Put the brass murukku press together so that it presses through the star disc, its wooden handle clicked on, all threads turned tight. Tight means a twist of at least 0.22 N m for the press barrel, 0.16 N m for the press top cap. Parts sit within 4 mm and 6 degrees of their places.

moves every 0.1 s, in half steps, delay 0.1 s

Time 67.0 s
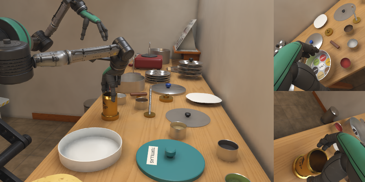C518 R475572452499600499457500591073t515503624i524591625m506591626r490540566l479539559e422526383 L446523527500600500401500512096t515512623i521394624m504394625r487393622l472396602e366531559

hold
R502500498500502498500t500506500i500495500m500495500
R502502498500504498500t500511500i500489500m500489500
R499502496502506498500t500512500i500488500m500488500
R499502496502506498500t500511500i500488500
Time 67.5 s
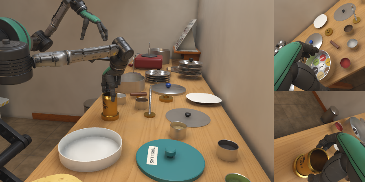C518 R475572452500600499459501591059t515510624i524584626m506584626r490540566l479539559e422526382 L446523527500600500401500512096t515512623i521394624m504394625r487393622l472396602e366531559

R501500496502528498500t500499500i499500500m500499499
R500502498500564500500t501510499i499497499m500495498r500500499l500501499
R500506498500592500500t502522497i498492499m500490498r500500497l501500497
R498508498502602500500t503529494i499486498m500486497l501500497
R496510501502602500500m500485497r500500497l501500497
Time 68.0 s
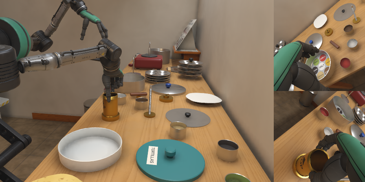C518 R475572451501600499507501600053t515514624i524581625m506582625r490540564l479539557e422527367 L446523527500600500401500512096t515512623i521394624m504394625r487393622l472396602e366531559

R496510501502602500500t502528494i498484498m500483496r500500497l501500497
R496508501500602500500i498484498m500482496r500500497
R498508500500602500500t503527494r500500497l500500498
R498510500500602500500r500500497l500500498
R500510502500602500500
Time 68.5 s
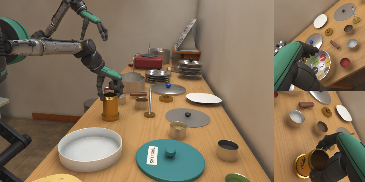C518 R475572452500600500583500556052t514515624i524581625m506583625r491540559l479539554e420515360 L446523527500600500401500512096t515512623i521394624m504394625r487393622l472396602e366531559

R500508502500602500500t504527494r500501498l500501499
R500508500500604500500
R500510500500604500500
R500510500498602500500t503528494r499501499l500501499
R498508500498580500500
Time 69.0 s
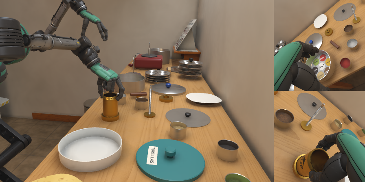C518 R475572452500600501597500477052t515514624i524581625m506582625r491541557l479540552e422513377 L446523527500600500401500512096t515512623i521394624m504394625r487393622l472396602e366531559

R498508500498542500500
Rr500501499l500501499
R496508501498502500500
hold
hold
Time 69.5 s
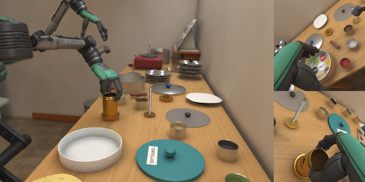C518 R475572452501600500582499443052t516515624i524581625m506582625r490542556l478542551e421515388 L446523527500600500401500512096t515512623i521394624m504394625r487393622l472396602e366531559

R496504501498498502500t501514498i499492499m500491499
R496498501500496502500t501500500i500499500m500499500
R496498501500494500500t500499500i500501500m500501500
R494498501498486500500t500499500i500501500m500501500e503514485
R494498501498452502500t499499500i500502500m500502500e508532449
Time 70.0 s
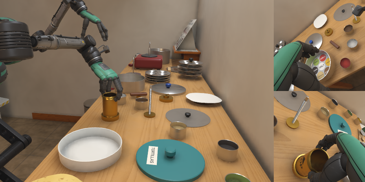C518 R475572452500600500584500445055t517513624i525582625m506584625r490542556l478542551e421515387 L446523527500600500401500512096t515512623i521394624m504394625r487393622l472396602e366531559

R496498501500416502500t499498500i500502500m500502500e507542413
R497498496502396500500t499490500i499508500m500508500r500500503l500499503
R497498496502392500500i499508500m500508500r500499503
R497500496500392500500i499504500m500504500r500498507l501498506
R498500498502392502500m500499500l500499503
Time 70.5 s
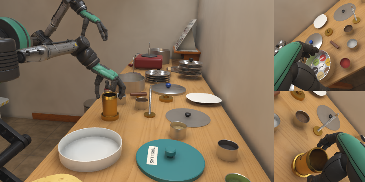C518 R474572452500600499597501523073t516504624i524591625m506592626r490541559l478541553e422522368 L446523527500600500401500512096t515512623i521394624m504394625r487393622l472396602e366530559

R500500498502396502500r500500504e491518453
R501500496502400502500r500500502l500500502
R504498497502402500500r500500502
R504498497502402502500r500500502
R502500498502398502500l501500502e508522549
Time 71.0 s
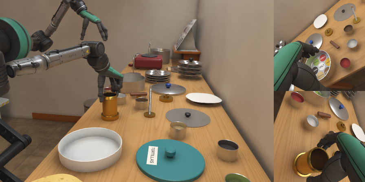C518 R474572451500600499549501587074t515502624i524591625m506591626r490540565l478540557e420528358 L446523527500600500401500512096t515512623i521394624m504394625r487393622l472396602e366531559

R502500498500394500500
R502498500502404500500
R500500502500422500500l500499501e506478593
R502502500500434500500e500462594
R504498497500444498500
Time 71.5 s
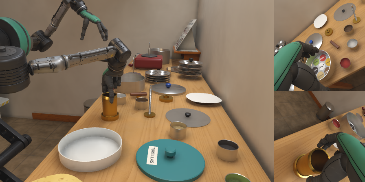C518 R474572451499600499461500592074t516502624i524591625m506591626r490540566l479539560e422530377 L446523527500600500401500512096t515512623i521394624m504394625r487393622l472396602e366530559

R502498498500464500500
hold
hold
hold
hold
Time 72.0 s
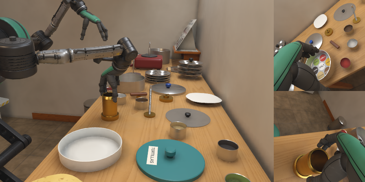C518 R474572451499600500442500582074t516502624i524591625m506591626r490540566l479539560e421525392 L446523527500600500401500512096t515512623i521394624m504394625r487393622l472396602e366531559

hold
Rt499507500i500494500m500495500
R500500500500504498500t499512500i500489500m500489500
R500500500500506498500t500513500i500488500m500488500
R500500500500506500500t500512500m500500499
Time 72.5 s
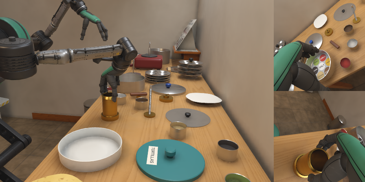C518 R475572451500600499444501583058t515511624i524583625m506585626r490540566l479539560e421525391 L446523527500600500401500512096t515512623i521394624m504394625r487393622l472396602e366531559

R502502500502506500500t501500500i500501500m500500499
R502508500502508500500t501516498i499493499m500491498r500500499l500501498
R500514500500518500500t503532493i498483498m500481496r500500497l501500497
R500516500500536500500t504544486i498477496m499476494l501500497
R498516500500550500500r500500497l501501497
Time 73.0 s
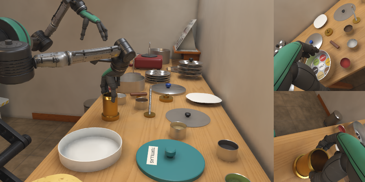C518 R475573451500600500453500588052t515514624i524580625m506582625r490540564l479539558e422527386 L446523527500600500401500512096t515512623i521394624m504394625r487393622l472396602e366531559

R498518500500554500500t505545485i498477495m500477494r500500497l501500497
R500520500500566500500m500476494r500500497l500500498
R500522500498586500500r500500497l500500498
R498524500500592500500
R498524500500578502500r500501497l500501498
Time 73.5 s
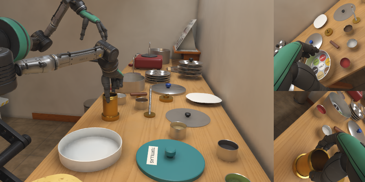C518 R475573452501600499514501599051t514515624i525579625m505581625r490540559l479540554e422528365 L445523527500600500401500512096t515512623i521394624m504394625r487393622l472396602e366531559

R498526500500564502500
R498526500498560502500
R498526500498558502500t505545485r499501499l500501499
R498526498498558502500
R498526498498558502500
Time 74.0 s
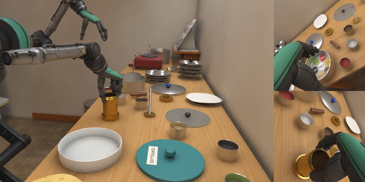C518 R475573452501600500561499579051t513515624i524579625m505581625r490541557l478541552e420521358 L445523527500600500401500512096t515512623i521394624m504394625r487393622l472396602e366531559

R500526498498560502500r500501499l500501499
R500524498498560502500
R498524498498558502500
R498524498498558502500
R498524498498560502500
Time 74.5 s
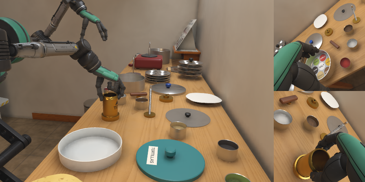C518 R475573453502600501594498533050t512515624i525579625m505582625r490542556l478542551e421517363 L446523527500600500401500512096t515512623i521394624m504394625r487393622l472396602e366531559

R498524498497560505500
R498524498497560505500
R498524498498558502500
R498524498498558502500
R498522498499560504500
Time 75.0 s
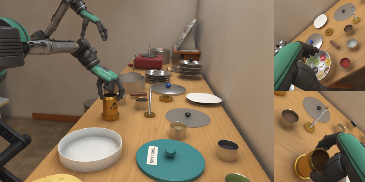C518 R475573453502600501599498486050t513515624i525579625m505582625r490542556l478542551e422517375 L446523527500600500401500512096t515512623i521394624m504394625r487393622l472396602e366531559

R498522500499560504500
R498522500498558502500
R498522500500558502500
R498522500501548504500
R496522501499528504500
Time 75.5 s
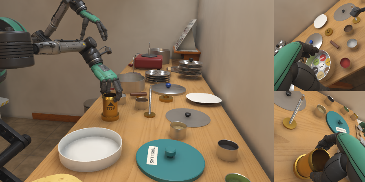C518 R476573452502600500576498435050t512515624i525579625m506582625r490542556l478542551e421520389 L445523527500600500401500512096t515512623i521394624m504394625r487393622l472396602e366531559

R496522501
hold
R496522499501500504500
hold
hold
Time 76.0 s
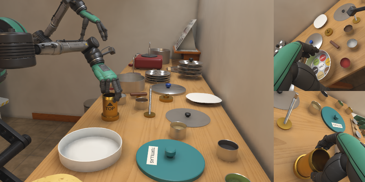C518 R476574452502600500571498430050t511515624i525579625m506582625r490542556l478542551e421521393 L446523527500600500401500512096t515512623i521394624m504394625r487393622l472396602e366531559

R496508499501500504500t504526495i498487499m500486498
R494494499501496506500t500502500i500499500m500498500
R494492499501494506500t499499500i500501500m500501500
R494492501501488504500t499499500i500501500m500501500
R496492499503454504500t500499500i500502500m500502500e509486451
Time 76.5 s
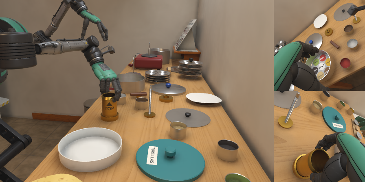C518 R475573452500600500573500432054t511512624i526580625m506583625r490542556l478542551e421520392 L446523527500600500401500512096t515512623i521394624m504394625r487393622l472396602e366531559

R496496499502418502500t500499500i500502500m500502500e511496412
R495498497502398502500t501491499i499507500m500507500r500498502l500499501
R498500498502394500500t503489500i498513500m500511500r500498506l501498505
R498500498502394500500t503492500i498510500m500508500l500499503
R496500499502394500500t502498500i499502500m500502500l501498505
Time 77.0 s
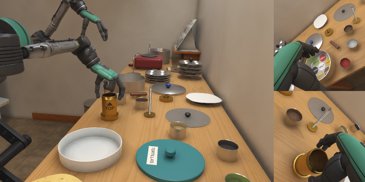C518 R474572452498600500600502503075t513503624i525592625m506593625r490540560l478540554e422520372 L446523527500600500401500512096t515512623i521394624m504394625r487393622l472396602e366531559

R498500498504396501500t501501500i500497500m500497500r500500502l501499504
R499498496504398501500t501501500i500497500r500500502
R501500496504400499500r500500502l500500502
R504500497504402499500r500500502
R504500497502402500500r500500502l500500501
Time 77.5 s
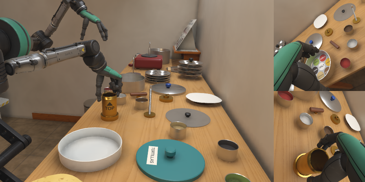C518 R473572452499600500557501582074t515502624i524591625m506592625r490540564l479539559e420527358 L446523527500600500401500512096t515512623i521394624m504394625r487393622l472396602e366531559

R502500500502400500500r500500502e507518547
R500500500502424500500
R500498500502462500500
hold
hold
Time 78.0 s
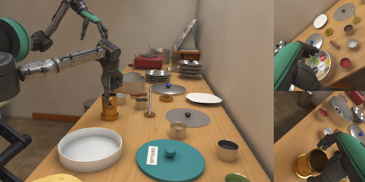C518 R474572451498600500500500600074t515503624i524591625m506591625r490540566l479539559e421531366 L446523527500600500401500512096t515512623i521394624m504394625r487393622l472396602e366531559

R500500500t500501500i500499500
R500500500500502500500t500507500i500493500m500494500
R500500500500504500500t500512500i500488500m500488500
R500500500500506498500t500512500i500488500m500488500
R500502500500506498500t500511500i500492500m500492500
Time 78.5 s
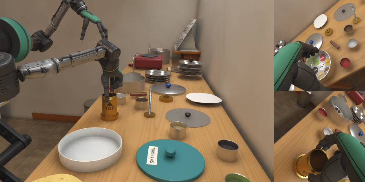C518 R474572451499600500501500600057t515511624i524582625m506584626r490540566l479539559e421532366 L446523527500600500401500512096t515512623i521394624m504394625r487393622l472396602e366531559

R500504498500506498500t501500500i499500500m500499500
R500510498500508498500t502518498i499492499m500491498r500500498l500500499
R500516498500522500500t504535492i498483497m500483495r500500497l501500497
R500518498500542500500t505545486i498477495m500478493r500500497
R500520498498556500500i497478496m499478494r500500497l501501497
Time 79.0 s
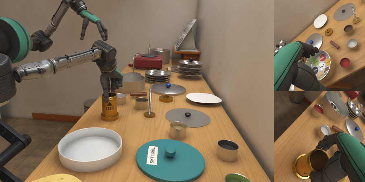C518 R474573452500600501514499599052t512514624i525579625m507582625r490540564l479539557e421532363 L446523527500600500401500512096t515512623i521394624m504394625r487393622l472396602e366531559

R502522500498562500500t509545485i497477495m499476493r500500497
R502524500500552502500r500500497l500500498
R502524498500536502500t512545485m499475493r500500497l500500498
R503524495498526502500t509545485m499476494l500500498
R503524495496524503500r500501497l500501498
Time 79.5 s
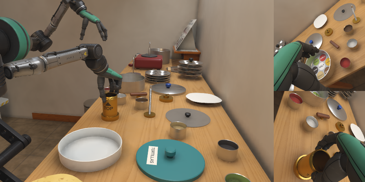C518 R474573452501600502553498585050t509514624i525577625m507582625r490540559l479540554e420529357 L445523527500600500401500512096t515512623i521394624m504394625r487393622l472396602e366531559

R501524496496524503500
R503526495496524503500
R503526493496522503500r500501499l500501499
R504502499500496500500
hold
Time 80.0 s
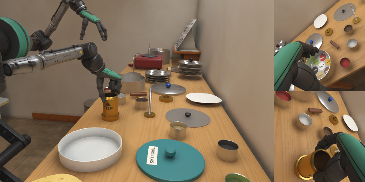C518 R473573453502600501566498575049t504515623i526576624m508583625r490541557l478541552e420527357 L445523527500600500401500512096t515512623i521394624m504394625r487393622l472396602e366531559

Rr499501499l500500499
Rt509545485
hold
hold
Lr500502500
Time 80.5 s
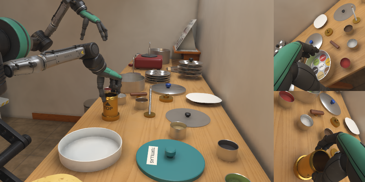C518 R474573453502600502562497579050t508514624i525577625m507582625r490542556l478542551e420528357 L446523527500600500401500512096t515512623i521394624m504394625r487393622l472396602e366531559

Rt508545485i497479496r500501500 Li501500500m501500500r500520501l501508504
Li502500500r501551487l503537506
Li502500500m502500500r502561457l507561486
Rt507544485 Lr502540448l506552460
Lr502514464l504525456
Lr501501488
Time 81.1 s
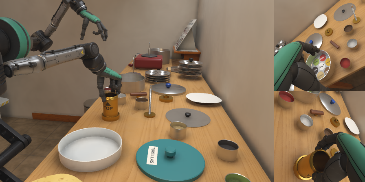C518 R474573453502600502562497578050t507515624i525577625m507582625r490543556l478542551e420528357 L446523527500600500401500512096t515512623i523394624m506394625r489459582l478458588e366531559

Lr500500498
Rt505535491i497485497m499482496 Lr500500498l501500498
R500502498t501512498i499495499m500494499 Ll501500498
R500500498t500499500i500501500m500501500 Lr500500498
R502498498498498500500t500499500i500501500m500501500 Lr500500498
R500494498t500499500i500501500m500501500 Ll500500499
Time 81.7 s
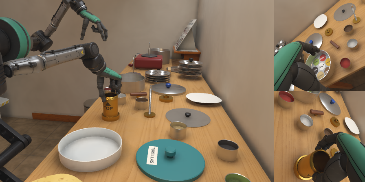C518 R474573453502600502562497578053t506513623i525578625m507584625r490543556l478542551e420528357 L446523527500600500401500512096t515512623i523394624m506394625r490461568l479462561e366531559

R500478498t500499500i500502500m500502500 Lr500499499
R500460492500502500500t502495500i500505500m500505500r500499501l500499501 Ll500499499
R499444474t505490500i499511500m499511500r500500503
R497442454t506487500i498516500m499514500r500499504l500499504
R494450428500500502500t505491500i499510500m499509500r500497505l501499503e478478441
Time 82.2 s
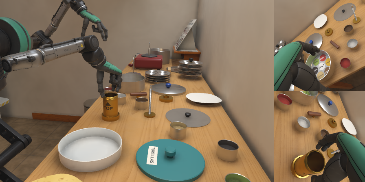C518 R474567451502600501562498578062t507509624i525583625m507588625r490542557l478541551e419525355 L446523527500600500401500512096t515512623i523394624m506394625r490460566l479461560e366531559

R494462405t504496501i499503500m500502500r500498506l501499506
R493472393t502500501m500497500
R493476391498500502500m500496500r500501503l501499504
R493476389t501501500m500496500r500500502l500500502
R493476391m500498500e450494432
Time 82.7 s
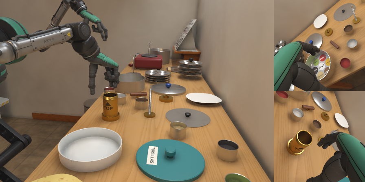C518 R472556429502600502562498578082t514499624i524595625m506597625r490540564l478539558e411522337 L446523527500600500401500512096t515512623i523394624m506394625r490460566l479461560e366531559

R493478391
R493478389498500502500
R493476389l501500500
R493476391 L500500500
R493476391498500502500e450494461
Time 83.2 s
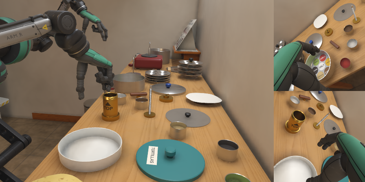C518 R470549398501600501562499578080t515499624i524595625m506595625r490540566l478539559e398522321 L446523527500600500401500512096t515512623i523394624m506394625r490460566l479461560e366531559

R493476391e453492466
R493474393498500500500e453494470
R494478397e465496478
R494480409e468496482
R495484422498500502500
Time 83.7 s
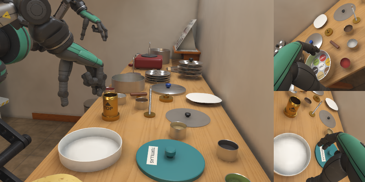C518 R468543370500600500562500578080t515499624i524595625m506595625r490540566l479539559e385521312 L446523527500600500401500512096t515512623i523394624m506394625r490460566l479461560e366530559

R498486437
R499490453
R497494476
hold
hold
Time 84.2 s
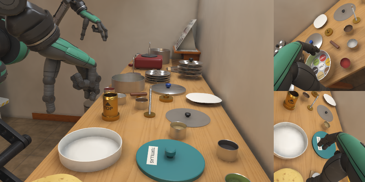C518 R467540355499600500562500578080t515499624i524595625m506595625r490540566l479539559e381521310 L446523527500600500401500512096t515512623i523394624m506394625r490460566l479461560e366531559

hold
R500500500 L500502500
L502508502
L505520503
L509536502500500502500e501524496
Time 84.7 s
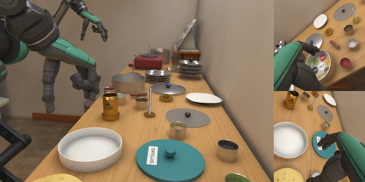C518 R467540355499600500562501578080t515499624i524595625m506595625r490540566l479539559e381521310 L446524527500600500401500512096t515512623i523394624m506394625r490460566l479461560e365531559

L512548500e501538496
L515556493500502500500e503544493
L517562484500506500500e506548491
L520554476500508500500e510544490
R500498500 L519548472500508500500e512540489
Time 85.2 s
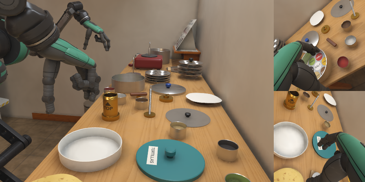C518 R467540355499600500562501578080t515499624i524595625m506595625r490540566l479539559e381521310 L449537526499600500401499514096t515512623i523394624m506394625r490460566l479461560e366540558

L515540473500508498500e516534487
L510526478500506498500e512524489
L506512487
L501504496
hold
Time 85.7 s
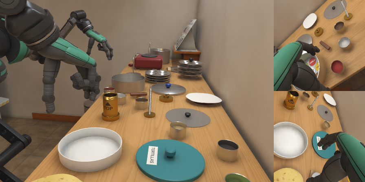C518 R467540355499600500562501578080t515499624i524595625m506595625r490540566l479539559e381520310 L453545520500600500402500520096t515512623i523394624m506394625r490460566l479461560e369547555

hold
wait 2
L502498502
L509498504499502496500
L516498507497502494500e509514494
L522500510497502493500e515520491
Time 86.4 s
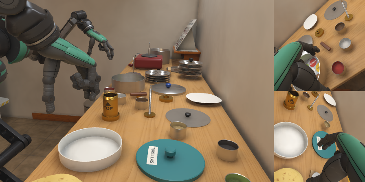C518 R467540355499600500562501578080t515499624i524595625m506595625r490540566l479539559e381520310 L454545520501600500402501520096t515512623i523394624m506394625r490460566l479461560e369547555

L531498512496502491500e518520490
L539498511498502488500e522520490
L545498512498502488500e528522486
L551498508499504486500e533524483
L560496505499506484500e539526478
